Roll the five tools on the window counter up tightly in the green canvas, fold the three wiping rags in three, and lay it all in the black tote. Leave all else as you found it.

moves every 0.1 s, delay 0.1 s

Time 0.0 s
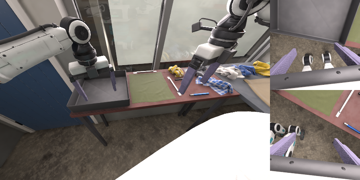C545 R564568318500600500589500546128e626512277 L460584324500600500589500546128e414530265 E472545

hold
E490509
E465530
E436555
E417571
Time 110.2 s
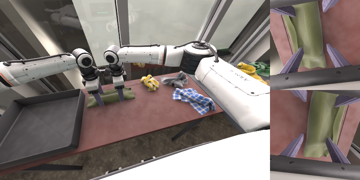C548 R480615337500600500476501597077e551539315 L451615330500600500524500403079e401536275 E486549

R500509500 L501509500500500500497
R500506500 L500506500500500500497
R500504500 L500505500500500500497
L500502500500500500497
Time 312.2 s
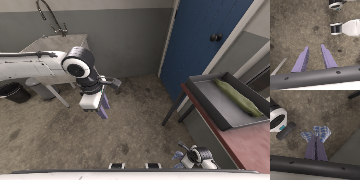C548 R581700263501600501579498561004e585603193 L467599299500600500499500400040e393530285 E500549

R475482538501494499500e501510532
R474478539501493499500e503508534
R473475539501493499500e504507537
R472473539501492500500e504505540
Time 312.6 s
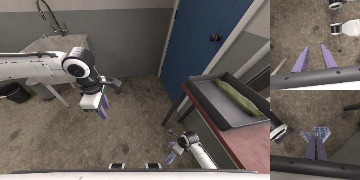C548 R571692280503600503574496568004e586608207 L467600299500600500499500400040e393530285 E500549

R471470538501491500500e504502542
R471467536501489499500e504499544
R472464534501488499500e505496545
R472462532502488500500e505493546
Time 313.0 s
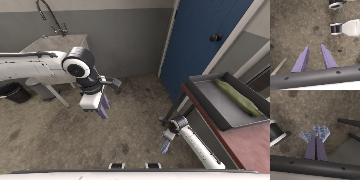C548 R558679297504600505563494577004e587609225 L467600299500600500499500400040e393530285 E500549

R472459530502487500500e504490546
R472456527501485499500e502487547
R473453524501483499500e501483548
R474450522502483500500e501479546
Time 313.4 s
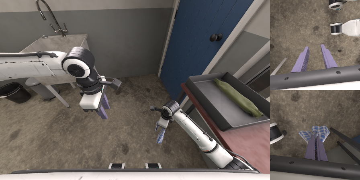C548 R546661310505600508547491588004e589605246 L467600299500600500499500400040e393530285 E500549

R475449520502483500500e501476545
R477449519502484500500e499472544
R478449518502485500500e498469542
R480448516502487500500e497466540
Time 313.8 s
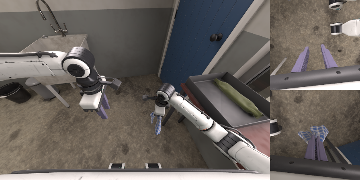C548 R535639319503599512523487597004e589594266 L467599299500600500499500400040e393530285 E500549

R481448514502488500500e497463537
R483448512503488500500e498460533
R485447509503489501500e500458529
R488447506503490501500e501456525
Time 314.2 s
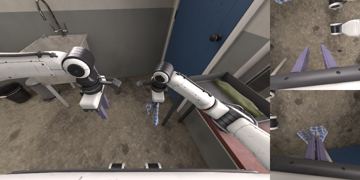C548 R527616326501599517504483599004e588578282 L467600299500600500499500400040e393530285 E500549

R492447502503491500500e503455521
R495448499503492500500e506454516
R499450496503493501500e510455510
R504453495503495501500e513455505
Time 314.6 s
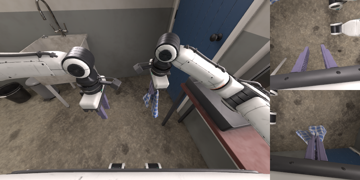C548 R523592327498598522490478597004e590558292 L467599299500600500499500400040e393530285 E500549

R508457493503498501500e514456501
R511461492503500501500e517458496
R513465492503501501500e517462493 Le501498500
R515469492503502500500e517465490
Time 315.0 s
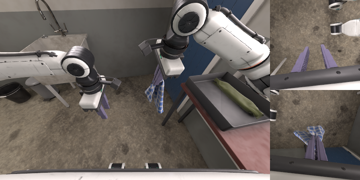C548 R526573324496596527487473595004e596539292 L467599299500600500499500400040e393530285 E500549

R515473492502503500500e515469489
R515475493502504500500e514472488
R514479493502504500500e513475487
R514481493502504500500e512479487
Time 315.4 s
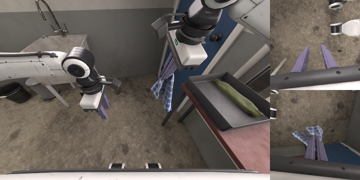C548 R533560320497595531491469595004e603525287 L467600299500600500499500400040e393530285 E500549

R513483494501504500500e510482488
R511486495501504500500e508484489
R509489496501504500500e506487491
R508491496501503500500e505490492
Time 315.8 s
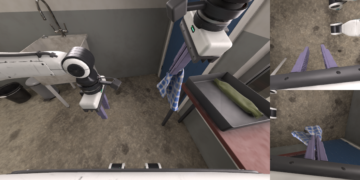C548 R538553317499594533497467594004e608516282 L467599299500600500499500400040e393530285 E500549

R506493497501502500500e503492494
R504495498501502500500e503494495
R503497499
hold
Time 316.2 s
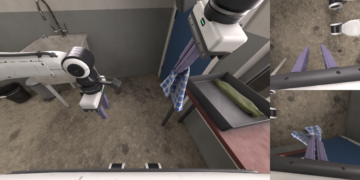C548 R541550316500594534501466594004e610513279 L467599299500600500499500400040e393530285 E500549

hold
hold
hold
hold
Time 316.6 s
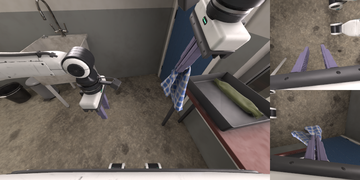C548 R542549316500594534501466594004e610513278 L467599299500600500499500400040e393530285 E500549

R500500499
hold
hold
hold
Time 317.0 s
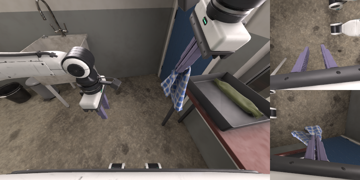C548 R541549316500594534501466594004e610513278 L467599299500600500499500400040e393530285 E500549

hold
hold
hold
hold
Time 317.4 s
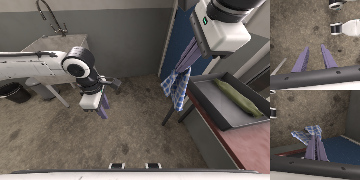C548 R541549316500594534501466594004e610513278 L467599299500600500499500400040e393530285 E500549

hold
hold
hold
hold
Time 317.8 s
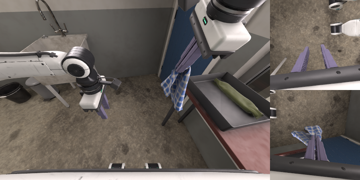C548 R542549316500594534501466594004e610513278 L467599299500600500499500400040e393530285 E500549

hold
hold
hold
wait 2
B500500498
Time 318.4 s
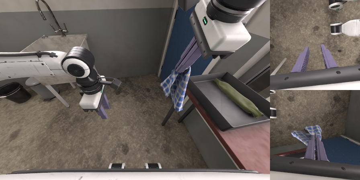C548 R542549316500594534501466594004e610513278 L467599299500600500499500400040e393530285 E500549

B500500493
B500500486
R500500500 B500500479
B500500471
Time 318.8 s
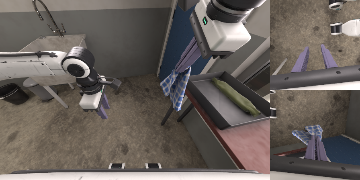C548 R542549316500594534501466594004e610513278 L467599299500600500499500400040e393530285 E500549

B500500464
R501500499 B500500457
B500500451
L501500500 B500500445
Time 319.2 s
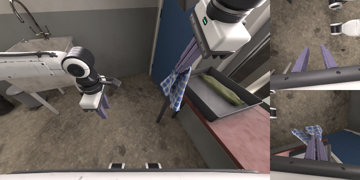C548 R542549315500594534501466594004e610513278 L467599299500600500499500400040e393530285 E500549

B500500440
R501500500500501500500 B500500435
B500500431
B500500427
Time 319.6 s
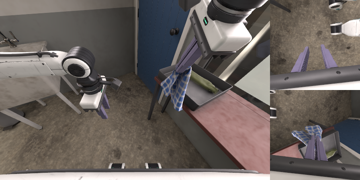C548 R542549315500594534501466594004e611513278 L467599299500600500499500400040e393530285 E500549

B500500424
B500500421
B500500419
B500500418
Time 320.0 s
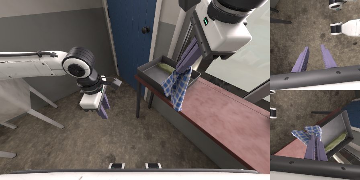C548 R542549315500594534502466594003e611513278 L467599299500600500499500400040e393530285 E500549

B500500418
B500500418
B500500419
B500500420
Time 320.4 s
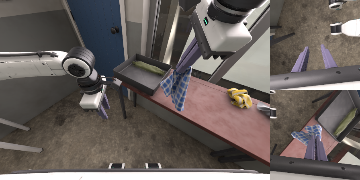C548 R542549315500594534502466594003e611513278 L467599299500600500499500400040e393530285 E500549

B500500422
B500500425
B500500429
B500500433
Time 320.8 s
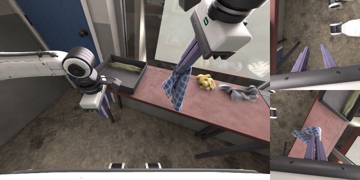C548 R542549315500594534502466594003e611513278 L467599299500600500499500400040e393530285 E500549

B500500437
B500500442
B500500448
R499500500 B500500454
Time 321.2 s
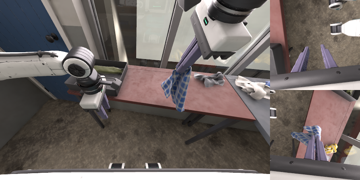C548 R542549315500594534502466594003e611513278 L467599299500600500499500400040e393530285 E500549

B500500460
B500500467
B500500475
L499500500 B500500482
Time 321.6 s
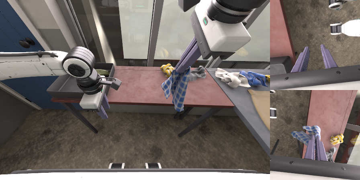C548 R542549315500594534501466594003e610513278 L467599299500600500499500400040e393530285 E500549

B500500489
R499500501 B501500495
B509500499
B522500501
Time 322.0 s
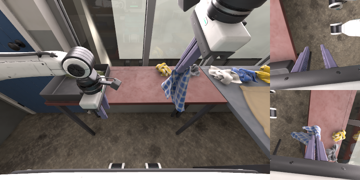C548 R541549316500594534502466594003e610513279 L467599299500600500499500400040e393530285 E500549

B536500501
B548500500
B556500500
B559500501
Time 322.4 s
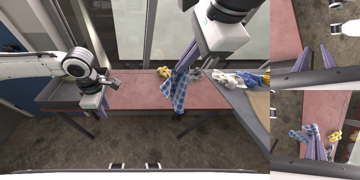C548 R541549316500594534502466594003e610513279 L467599299500600501499501400040e393530285 E500549

B558500501
B553500500
B545500500
B533500500
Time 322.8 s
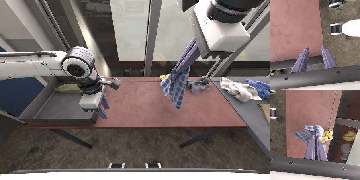C548 R541550316500594534502466594003e610513278 L467599299500600500499500400040e393530285 E500549

B519500500
L500499498
hold
hold
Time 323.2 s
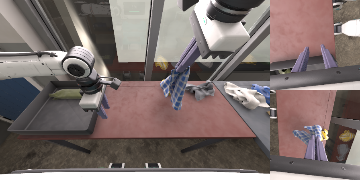C548 R541550316500594534502466594003e610513278 L467600299500600500499500400040e393530285 E500549

hold
hold
hold
hold
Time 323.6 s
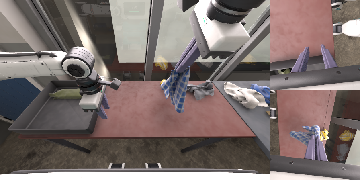C548 R541549316500594534502466594003e610513278 L467599299500600500499500400040e393530285 E500549

hold
hold
hold
hold
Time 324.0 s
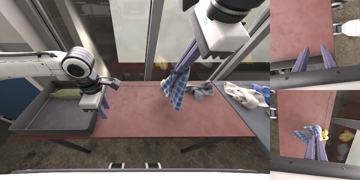C548 R541549316500594534502466594003e610513279 L467599299500600500499500400040e393530285 E500549

hold
hold
hold
hold
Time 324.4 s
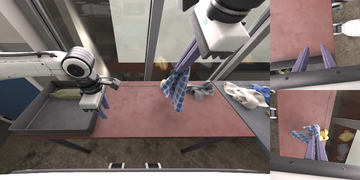C548 R541549316500594534502466594003e610513279 L467599299500600500499500400040e393530285 E500549

hold
hold
hold
hold
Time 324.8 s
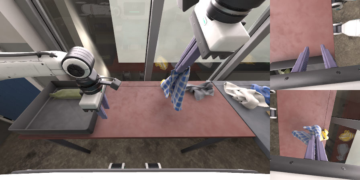C548 R541549316500594534502466594003e610513279 L467599299500600500499500400040e393530285 E500549

hold
hold
hold
hold
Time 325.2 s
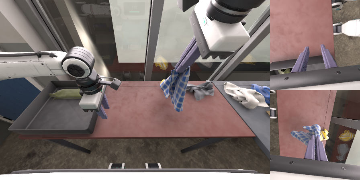C548 R541549316500594534502466594003e610513279 L467599299500600500499500400040e393530285 E500549

hold
hold
hold
hold
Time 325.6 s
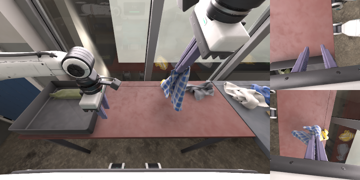C548 R541549316500594534502466594003e610513279 L467599299500600500499500400040e393530285 E500549

hold
hold
hold
hold
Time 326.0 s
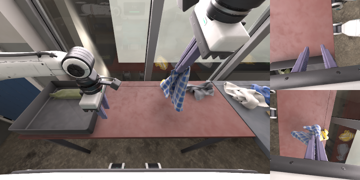C548 R541549316500594534502466594003e610513279 L467599299500600500499500400040e393530285 E500549

hold
hold
hold
hold
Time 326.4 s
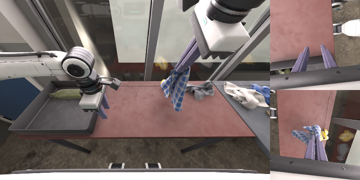C548 R541549316500594534502466594003e610513279 L467599299500600500499500400040e393530285 E500549

hold
hold
hold
hold
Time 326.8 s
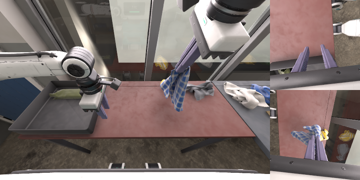C548 R541549316500594534502466594003e610513279 L467599299500600500499500400040e393530285 E500549

hold
hold
hold
hold
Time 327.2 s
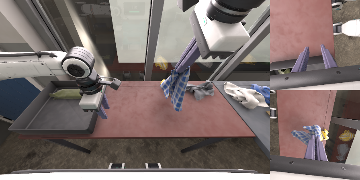C548 R541549316500594534502466594003e610513279 L467599299500600500499500400040e393530285 E500549

hold
hold
hold
hold
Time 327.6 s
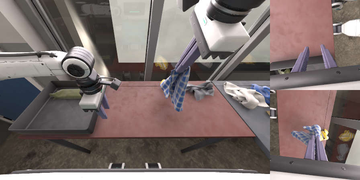C548 R541549316500594534502466594003e610513279 L467599299500600500499500400040e393530285 E500549

hold
hold
hold
R500495501499506503500e502494496 L501490503500500495500
R499491502499512507500e503488492 L503480506500500489500
